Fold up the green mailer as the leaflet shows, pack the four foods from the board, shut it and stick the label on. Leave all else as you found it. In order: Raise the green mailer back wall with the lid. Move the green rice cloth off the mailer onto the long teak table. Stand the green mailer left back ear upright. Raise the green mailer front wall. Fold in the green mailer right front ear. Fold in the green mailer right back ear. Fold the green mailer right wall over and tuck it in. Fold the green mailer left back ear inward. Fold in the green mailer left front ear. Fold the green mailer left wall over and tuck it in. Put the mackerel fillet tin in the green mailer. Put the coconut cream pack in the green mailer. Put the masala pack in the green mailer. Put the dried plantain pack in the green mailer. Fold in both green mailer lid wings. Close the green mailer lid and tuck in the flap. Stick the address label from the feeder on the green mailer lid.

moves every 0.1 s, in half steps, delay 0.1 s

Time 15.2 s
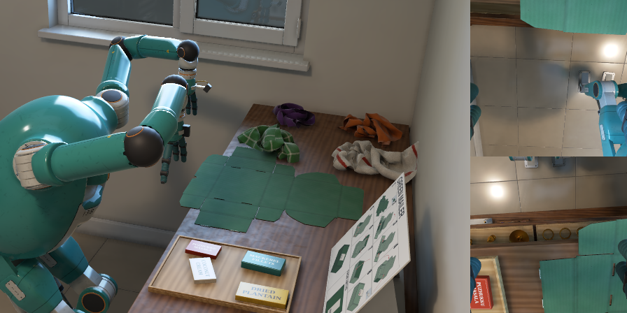C523 R473694674500600500522500598126t500425646i512574647m488574647e462646601 L475696779500600501478501402126t500575645i512426647m488426647e415653820

hold
R500494500e504506500 L500494500e493484496
R500480500e510510504 L500482500e483456489
R497464501e512504508 L500466500499500497500e479434484
R498452499499500497500e508492510 L498452499e481426485
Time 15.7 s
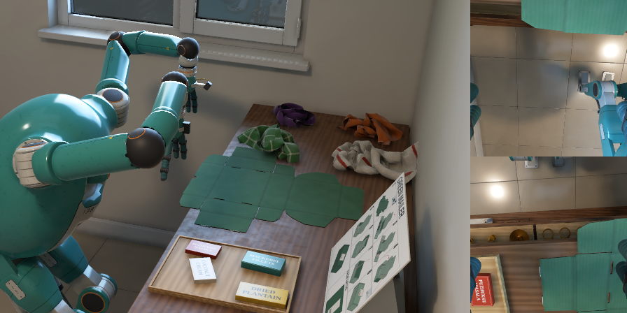C523 R473691674500600500522500598126t500425646i512574647m488574647e463648601 L475693779500600501478501402126t500575645i512426647m488426647e414648819

R500448500e504480509 L497446501e486428489
R500452500e499474509 L499452502e491434492
R499456502e496472507 L502458501e492440495
R500460500e494472506 L500460500e495444497
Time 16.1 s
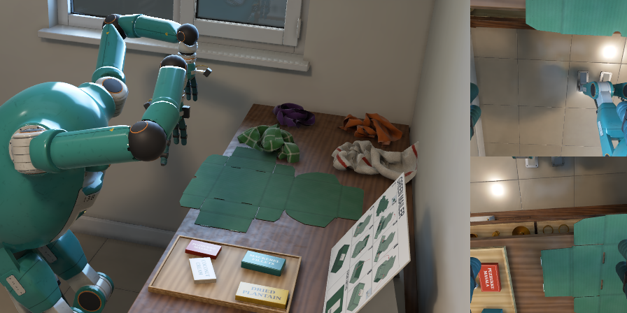C523 R473679674501600500522500598126t500425646i512574647m488574647e464644603 L475682779501600501478501402126t500575645i512426647m488426647e410633816

R500462500e494474506 L498462499e496446500
R500466500e492476505 L500466500e498444499
R503478499e491484504 L503476499e503444499
R503496499501500503500e496502502 L503492499499500502500e504460498
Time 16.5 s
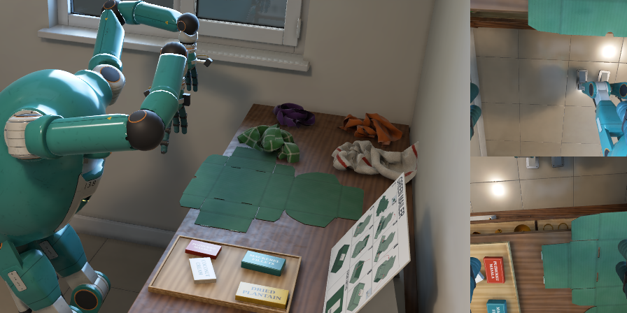C523 R473671674501600500522500598126t500425646i512574647m488574647e462638604 L475674779501600501478501403126t500575645i512426647m488426647e410620816

Re501510503 Le503482495
L500504500
R500496500
hold
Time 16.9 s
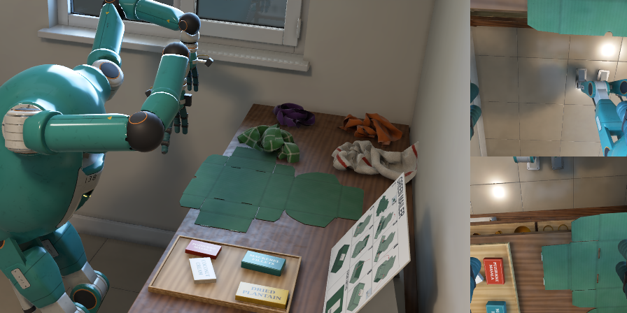C523 R473672674499600500522500598126t500425646i512574647m488574647e462639605 L475674779500600501478501403126t500575645i512426647m488426647e410615815

hold
B500502500
B499507500
B497512500
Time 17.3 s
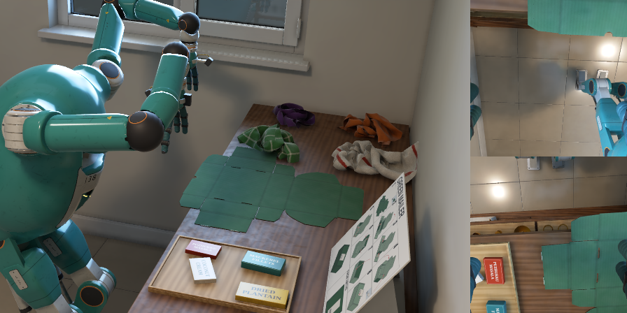C523 R473672674500600500522500598126t500425646i512574647m488574647e462638605 L475674779500600501478501403126t500575645i512426647m488426647e410615815

B496518500
B495523500
B494527500
L502500501 B493530500
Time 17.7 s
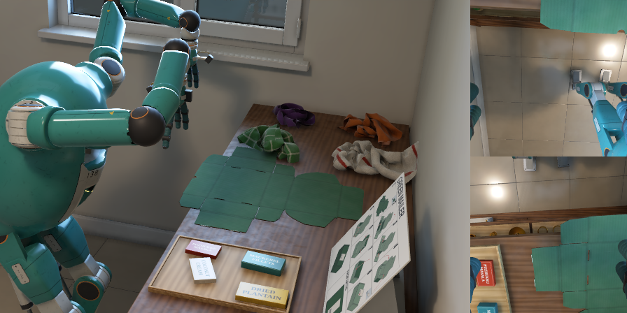C523 R473671683500600500522500598126t500425646i512574647m488574647e462638612 L475674788500600501478501403126t500575645i512426647m488426647e410615823

B493532500
B492534500
B492536500
B492535500
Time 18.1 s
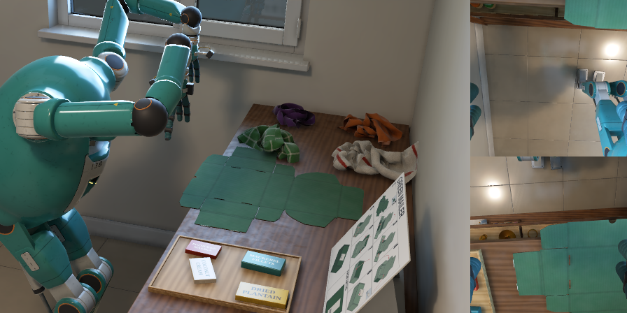C523 R473671698500600500522500598126t500425646i512574647m488574647e462638627 L475674803500600501478501403126t500575645i512426647m488426647e410615838

B493534500
B493532500
B493530500
B494527500
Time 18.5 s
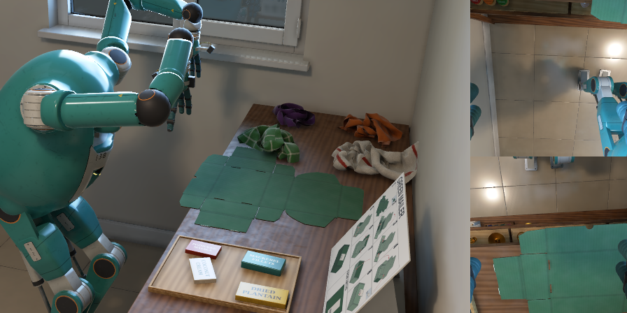C523 R474671714500600500522500598126t500425646i512574647m488574647e462638643 L475674819500600501478501403126t500575645i512426647m488426647e410615853

B495522500
B496517500
L499498497502500501500 B498513499
L499498497 B499507499
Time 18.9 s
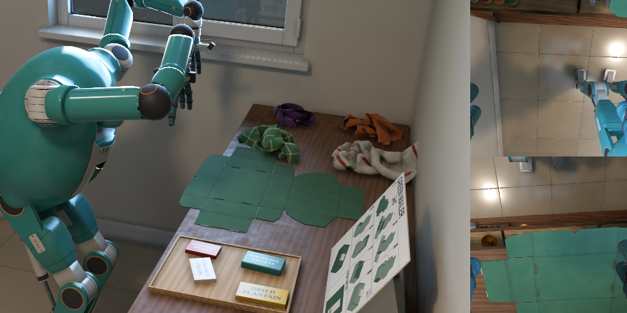C523 R473671724500600500522500598126t500425646i512574647m488574647e462638653 L475674828500600501478501403126t500575645i512426647m488426647e410615864

hold
hold
hold
hold
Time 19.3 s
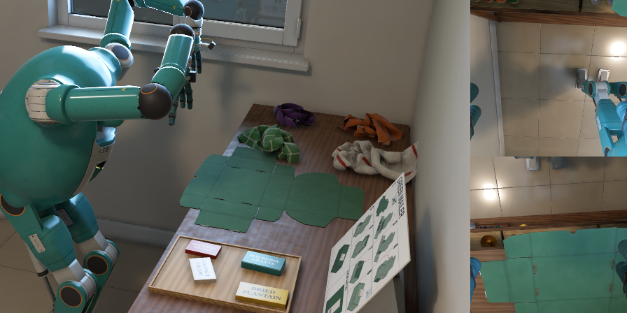C523 R473671724500600500522500598126t500425646i512574647m488574647e462638655 L475673829500600501478501403126t500575645i512426647m488426647e411615865

hold
hold
R504502500501502498500
R510506504504504498500
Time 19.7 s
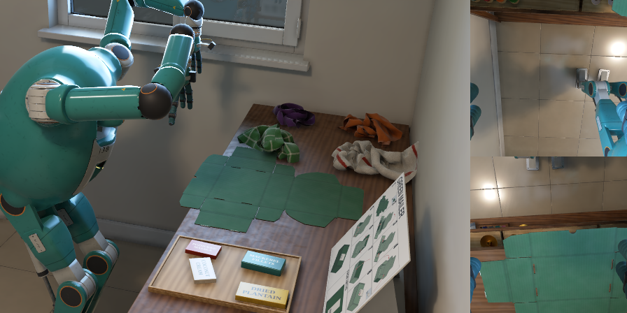C523 R474671724500600500522500598126t500425646i512574647m488574647e462638655 L475674829500600501478501403126t500575645i512426647m488426647e411615865

R517510506505508496500
R527514510509510494500
R536518514511514490500
R545520515513518487500
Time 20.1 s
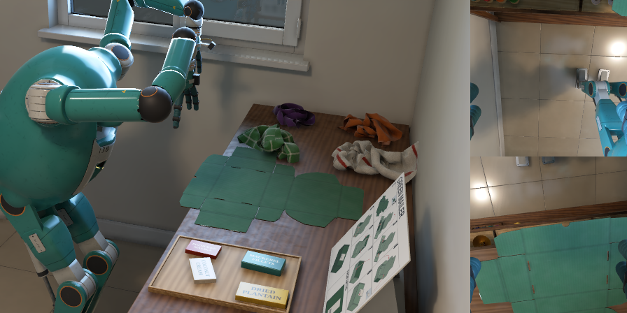C523 R479674726504600505528494596126t500425646i512574647m488574647e462640654 L475674829500600501478501403126t500575645i512426647m488426647e411615865

R551524516517520485500
R560528514518522483500
R570528514520524480500
R578528512522524476500
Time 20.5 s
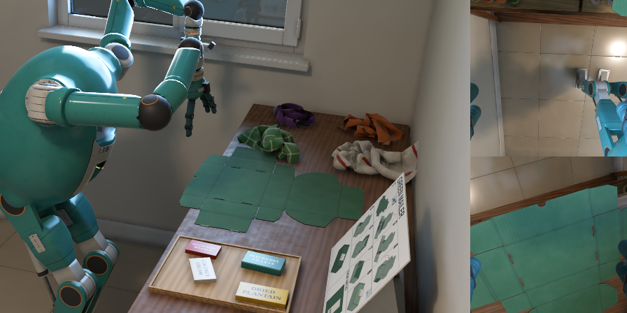C523 R491680730517597516542478588126t500425646i512574647m488574647e462645652 L475674829500600501478501403126t500575645i512426647m488426647e411615865

R583528508523526475500
R589528505524526473500
R593528500525526471500
R593526495525524468500
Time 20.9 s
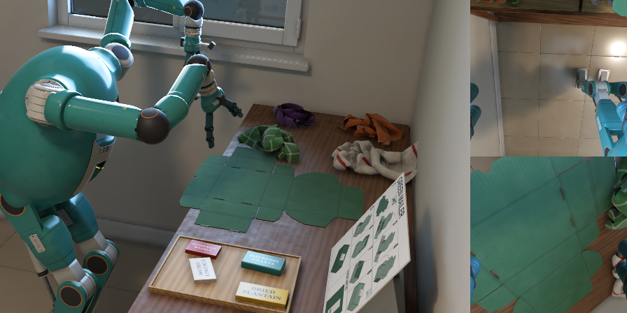C523 R511686732539588527551455573126t500425646i512574647m488574647e461653650 L475673829500600501478501403126t500575645i512426647m488426647e411615865

R592524490524522466500
R588524485524520463500
R582522479523516460500
R574518476520514458500e481550478
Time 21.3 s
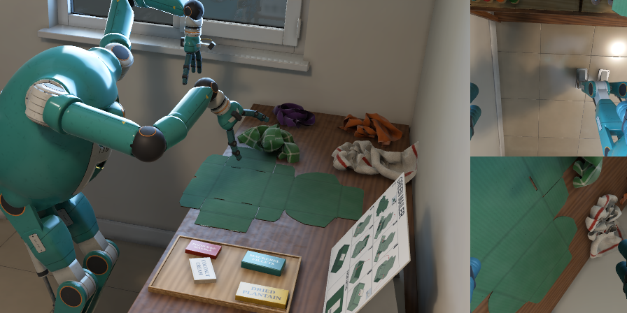C523 R531691729565569532547431555126t500425646i512574647m488574647e459665646 L475673829500600501478501403126t500575645i512426647m488426647e411615865

R566512475517510459500e481544478
R554506475515502458500e478544479
R541500476511498457500e475540477
R527490479507492455500e476530478
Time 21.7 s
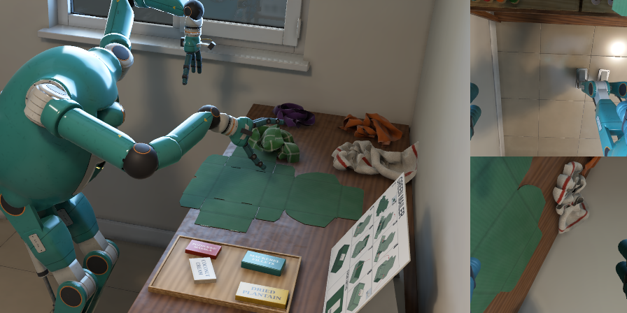C523 R545692724584541536524413543126t500425646i512574647m488574647e455675642 L475673829500600501478501403126t500575645i512426647m488426647e411615865

R514486485504486457500e476524475
R502478489498482458500e479512473
R492472495494478461500e482500472
R482472498489474462500e482492472
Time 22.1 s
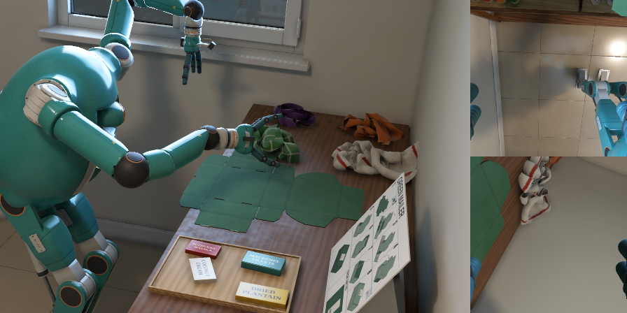C523 R548688721588513546491410543126t500425646i512574647m488574647e450679636 L475674829500600501478501403126t500575645i512426647m488426647e411615865

R473472502484470466500e483484470
R466484502478468472500e483478470
R463494498473468478500e483472470
R464502494469470482500e485468471
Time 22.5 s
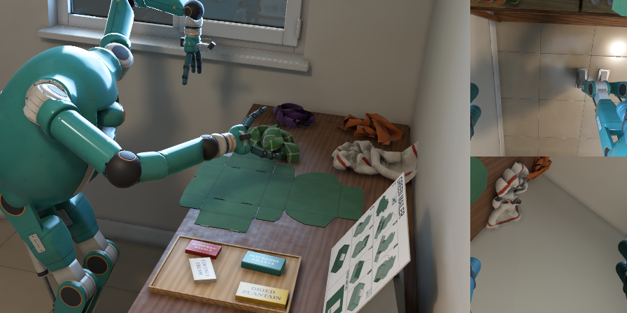C523 R541683722576502565460423549126t500425646i512574647m488574647e446676630 L475673829500600501478501403126t500575645i512426647m488426647e411615865

R463520488465472487500e484470473
R465530480462474492500
R469538471462478497500e482468477
R474546462461484501500e482472477
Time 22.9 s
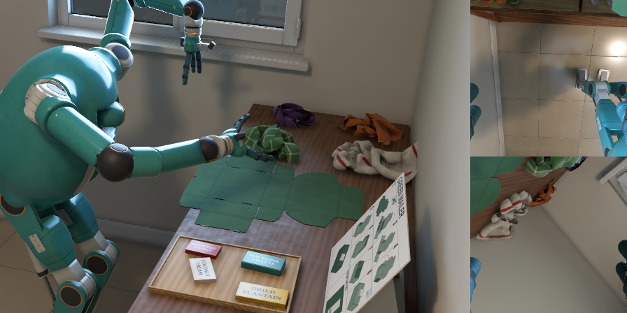C523 R532688718562516577443441558126t500425646i512574647m488574647e442669623 L475673829500600501478501403126t500575645i512426647m488426647e411615865

R479546456460488503500e482472479
R481548448460492503500e481474481
R485544441462496504500e483474482
R489544439463498505500e484478485
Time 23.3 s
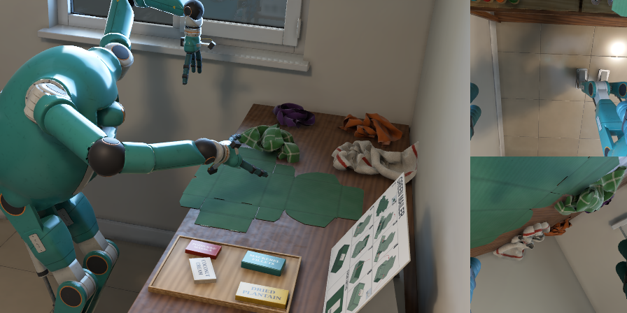C523 R527700708556540573439459568126t500425646i512574647m488574647e438663619 L475673829500600501478501403126t500575645i512426647m488426647e411615865

R494538439466500505500e485480486
R495530440469504504500e486480489
R495530445472506506500e488484490
R499518450477506502500e488484492
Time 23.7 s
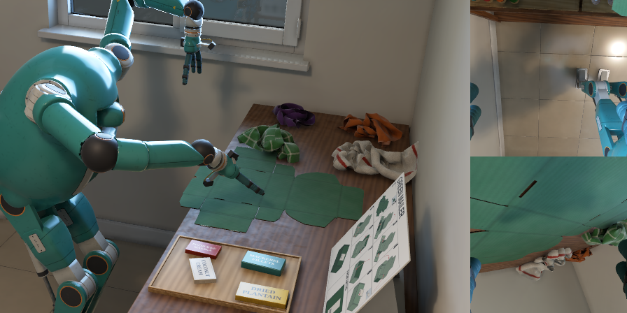C523 R526708694555558560442475577126t500425646i512574647m488574647e435659616 L475673829500600501477501403126t500575645i512426647m488426647e411615865

R497520456481504504500e490490494
R499512461485504502500
R499510471489504502500
R501504484492502502500
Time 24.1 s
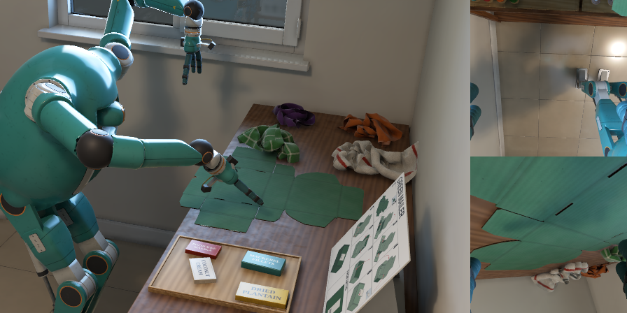C523 R525712684555567550445485582126t500425646i512574647m488574647e432656614 L475674829500600501478501403126t500575645i512426647m488426647e411614866

R500502493
hold
R500500500
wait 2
R500502500 L522512483498478503500t500492500i500509500m500509500
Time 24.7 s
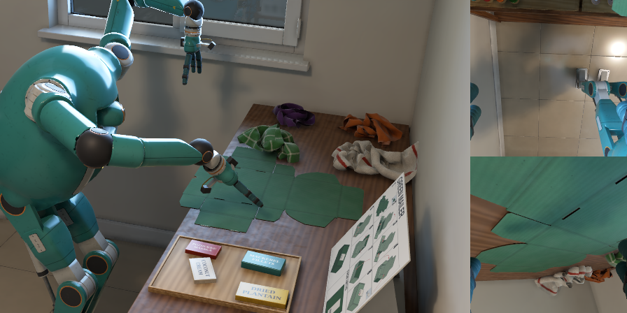C523 R525712682555568548445486583126t500425646i512574647m488574647e432655614 L475674829500600501478501403126t500575645i512426647m488426647e411614866

L545524467493454507500t500488500i500512500m500512500
R502506501 L554532461492446509500t500489500i500511500m500511500
R502504501 L552530460493446507500t500491499i500511499m500511499
R500504500 L549530460493448507500t500493500i500511500m500511500
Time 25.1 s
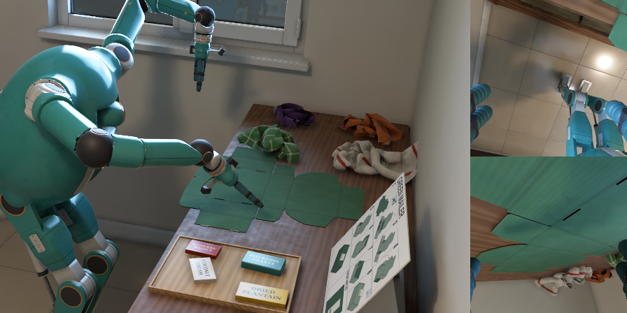C523 R525713683555569548445486583126t500425646i512574647m488574647e432655614 L485679822495600496510497401108t500563646i512438647m488438647e424618867

R498504499 L551528461493448507500t500494500i500504500m500504500
R500504500 L551528461494446510500t500494500i500504500m500504500
R500504500 L551528461494446510500t500502500i500503500m500503500
R500504500 L551530461493448507500t500494501i500511500m500511500
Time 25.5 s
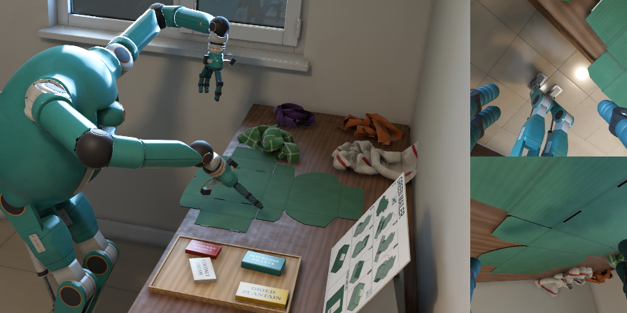C523 R525714682555569548445487583126t500425646i512574647m488574647e432656614 L496685813492599488549494413092t500556646i512446647m488446647e442632868

R500504500 L551528461494448506500t500498500i500501500m500501500
R500504500 L549528460493446507500t500492500i500505500m500505500
R499504502 L549530460493446507500t500499499i500496500m500496500
R499504502 L551530461493448507500
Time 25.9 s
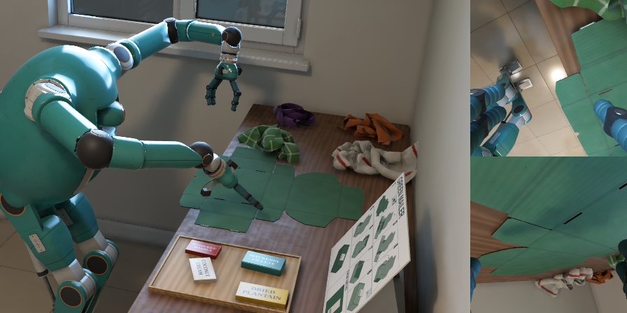C523 R525715682555568548445487583126t500425646i512574647m488574647e432656614 L507691804493598480580494440083t500551646i512452647m488452647e454644864

R500504500 L551528461493448507500
R500506500 L551528461495446508500t500501500
R500504500 L551528461495446508500
R500504500 L549528460493448507500
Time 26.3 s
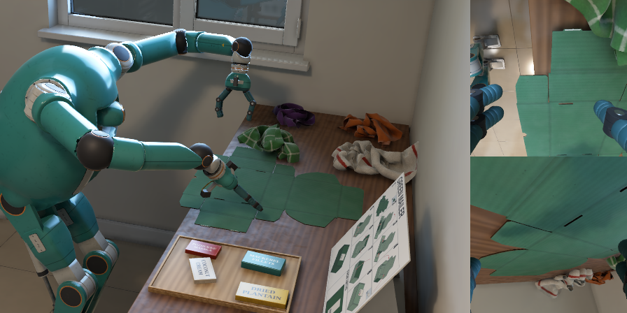C523 R525716683555568548445486583126t500425646i512574647m488574647e432657614 L519698795496596473597497478087t500553645i512448647m488448647e463652859

R500504500 L549528460494448506500
R500504500 L548530462493446507500
R500504500 L549528460493446507500
R500504500 L551528461493446507500
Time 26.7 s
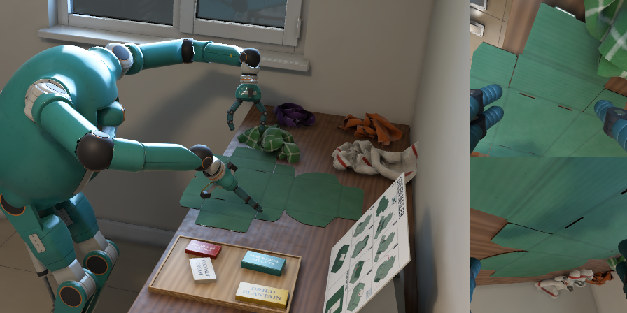C523 R525717682555568548445486583126t500425646i512574647m488574647e433657614 L530704786503595468598503518087t500553646i512448647m488448647e470659853

R500504500 L551528461493448507500
R500504500 L549528460493448507500
R500504500 L549528460494446506500
R501504498 L549528460494446506500
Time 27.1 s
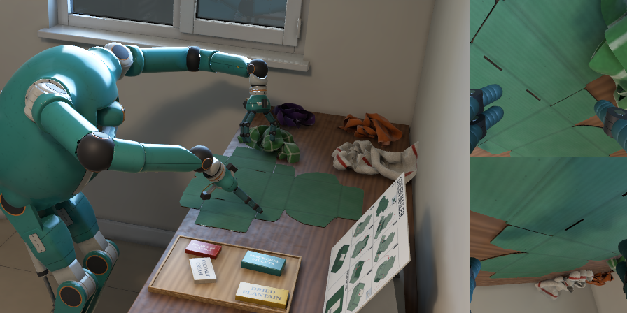C523 R525718683555568548445486583126t500425646i512574647m488574647e433658614 L541711778511593466583510555087t500553646i512448647m488448647e477664845

R500504500 L549528460493448507500
R500504500501500498500 L549530460493448507500
R500504500 L545528462493450507500
L527514477497468505500
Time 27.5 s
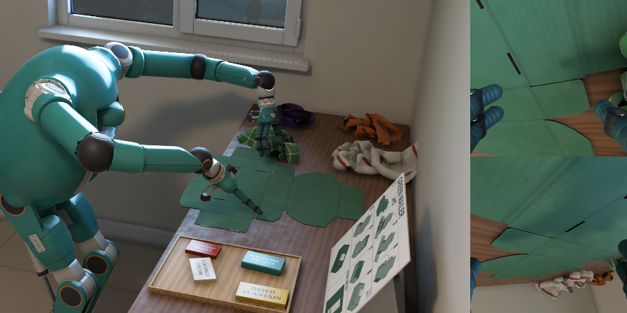C523 R525719683555568548445486583126t500425646i512574647m488574647e433658614 L552717769519592467553518583087t500553646i512448647m488448647e482668835

L509504494
hold
L500500500
hold
hold
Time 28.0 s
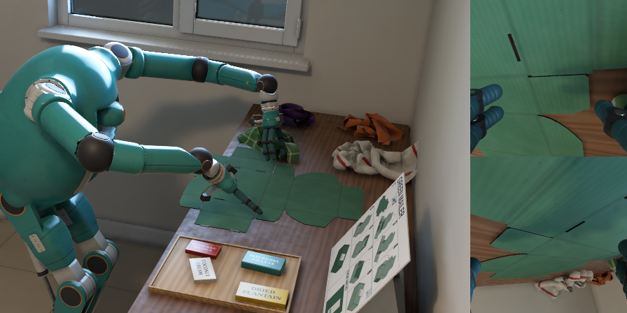C523 R525719683556568548445486583126t500425646i512574647m488574647e433659614 L555718767521593469545519587087t500553646i512448647m488448647e484669831

hold
hold
L501500498
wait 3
R500530500 L502528508
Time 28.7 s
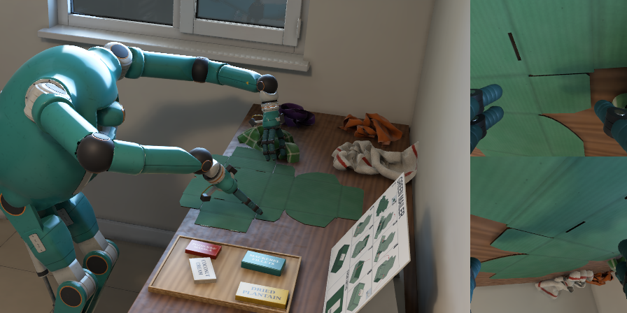C523 R525719683556568548445486583126t500425646i512574647m488574647e433659614 L555718767521593469545519587087t500553646i512448647m488448647e484670831

R499556502 L504552512
R497550501 L500546507
R496526500500502500500 L496522500
R484516495 L483516494
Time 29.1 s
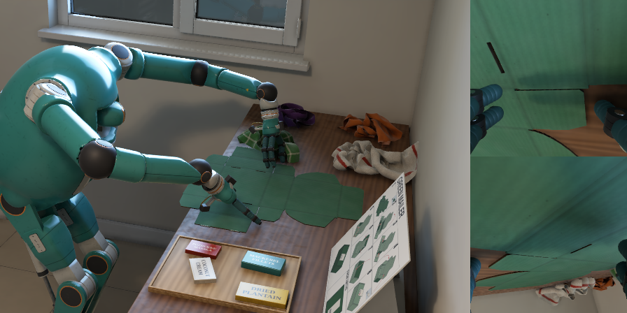C523 R525727683556568548445486583126t500425646i512574647m488574647e433663615 L555726768522592468546519587087t500553645i512448647m488448647e484673831

R475512491 L471518486
R464510482 L459518479
R455510474 L452516472
R452508472 L448516469497500505500t500495501e494502513
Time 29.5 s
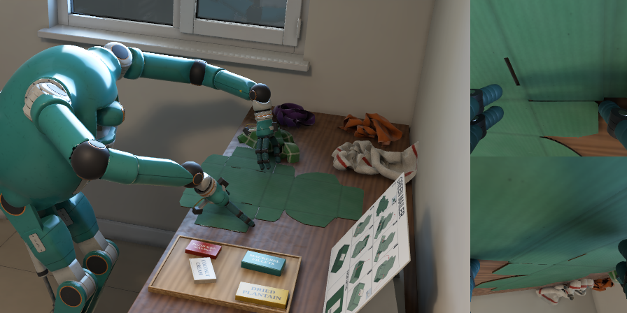C523 R519728680557567547445488583126t500424645i512574647m488574647e430663613 L550726765524592470546517587092t500558645i512448647m488448647e482673833

R449508472 L448516469t500493501
R451508473 L448514469496502507500t500491501
R452508472t500501501e461480480 L447514468t500490501
R451508473501504506500t500502501e460478481 L448514469t500490502
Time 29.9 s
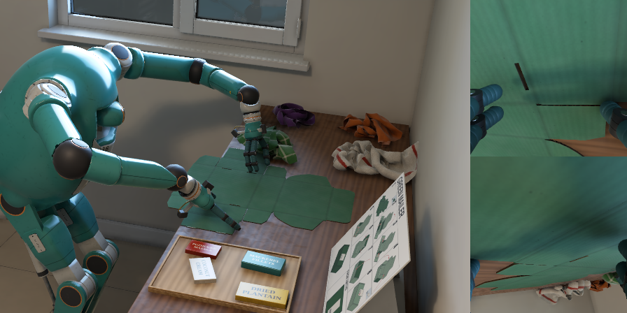C523 R509728674557567547445488583126t500424645i512574647m488574647e420660607 L540726759524592470547516587092t500558645i512448647m488448647e482673835

R451508476 L449514472t500489502
R459508486 L457514482
R468508498 L463516491t500490501
R471506505 L467516496
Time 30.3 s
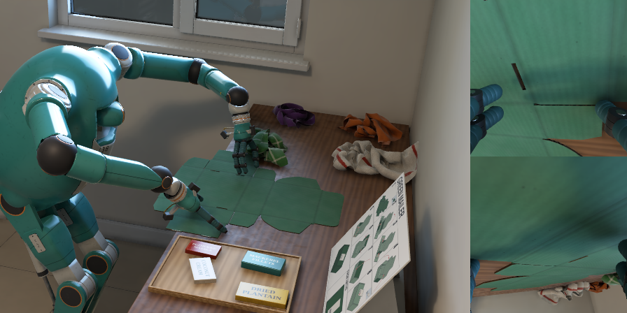C523 R500728670557568546446489583126t500424645i512574647m488574647e412657604 L531726754524592470547516587088t500553646i512448647m488448647e481673836

R474504507t500503501 L473512502
R483488513503500502500t500504501 L504490517493498507500
R492474523503498502500 L537468528490498508500
R488478552503492499500t500502501 L553460524477496507500t500501500
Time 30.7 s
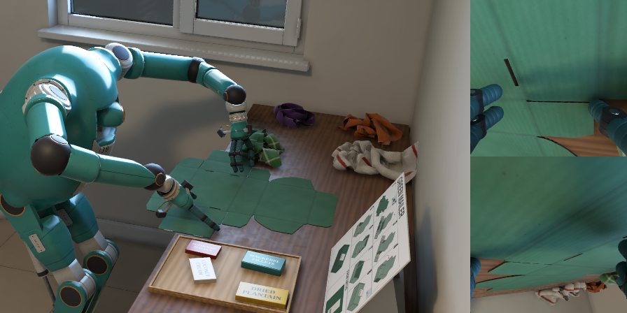C523 R496727672557568547446488583126t500426646i512574647m488574647e409656603 L530724757522592468547519586081t500546646i512448647m488448647e480673839

R476494579499488497500t500499500e522522507 L549472512463492510500t500506500
R469504589499488497500t500498500e527538510 L546484506458490511500t500507499
R469504589500488496500e529548514 L547484501456490510500
R468506587500486496500e531550518 L545488500456490510500
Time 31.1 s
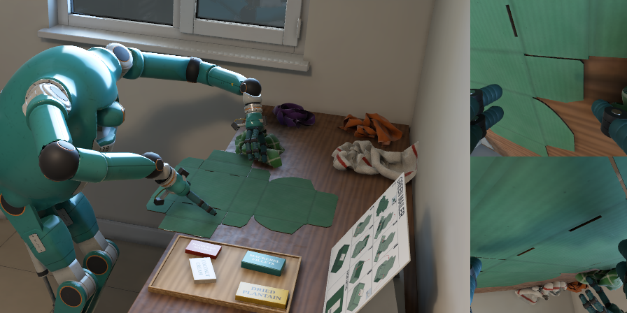C523 R490725689554567551439489579126t500425646i512574647m488574647e413661604 L541718758518582445540545580086t500552646i512448647m488448647e477674842

R471506583500486493500e532552520 L543490499456490510500
R477508566497490486500e521554518 L543488499454490509500
R480514542496494481500 L543490499453490510500
R487514520494498475500 L543490499455490511500
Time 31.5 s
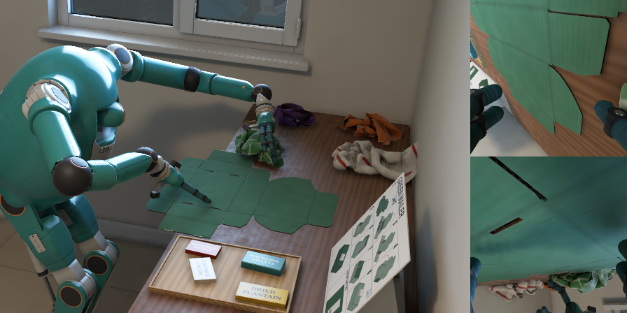C523 R485726706555563555432496573126t500425646i512574647m488574647e419672608 L551715758517560421530573562088t500553645i512448647m488448647e476682840

R491516506495500471500e458580506 L542490498456490510500
R493516503493500470500e438598512 L539492499459490509500
R492516505494500472500e416622527 L537494498461492509500
R496512500494500480500e423602532 L525494497472494506500
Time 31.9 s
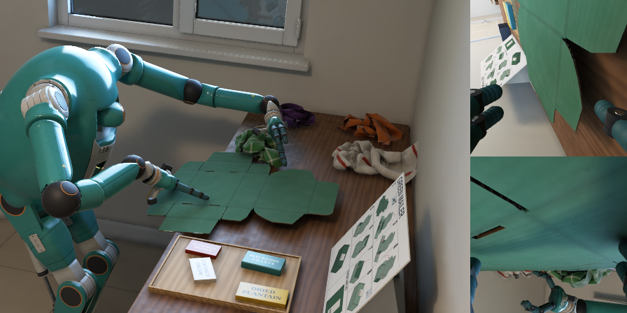C523 R483729708567552553432513572126t500425646i512574647m488574647e411689610 L560711757519532407520591536088t500553645i512448647m488448647e476691832

R499510494e456552517
Re488514504 L503498499
hold
hold
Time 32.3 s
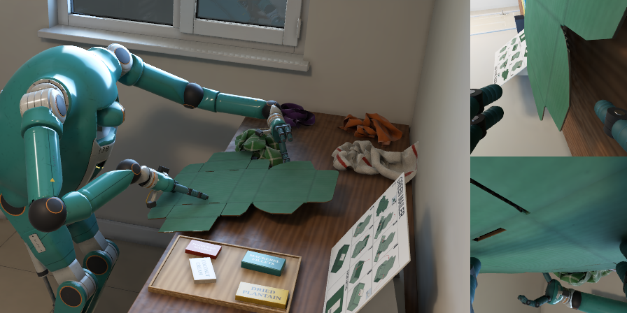C523 R483730707570549552433519572126t500425646i512575646m488574647e401702614 L562711756520525405517594528088t500553645i512448647m488448647e477694828

hold
Ri500498501
L500502496
L504502474
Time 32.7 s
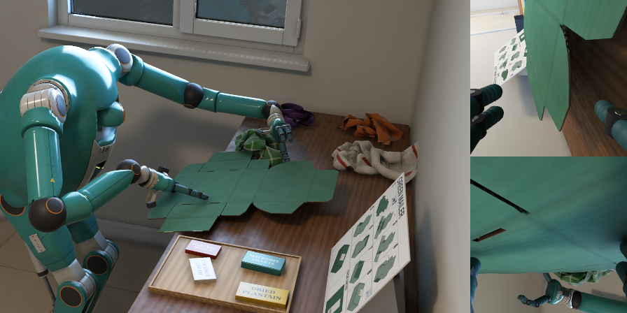C523 R483730707570549552433519572126t500425646i512575646m488574647e401702614 L562711756520525405517594528088t500553645i512448647m488448647e477694828

L509504456500502500500
Ri500498501 L510506447
R501500498502500501500 L510506447
R505498503504502512500i500497501e515498502 L510506447500502500500
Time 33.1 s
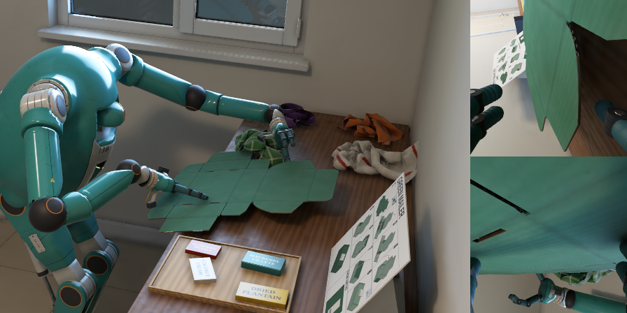C523 R483730707570549552433518572126t500425646i512575646m488574647e401702614 L564712747519525405517594528088t500553645i512448647m488448647e480694822

R508494505506502525500e532494506 L508504453
R509494508505502529500 L501498472500504496500
R508494510505502529500i500499500 L495488492501506491500
R508496510506500528500i500501500 L492484502500508488500
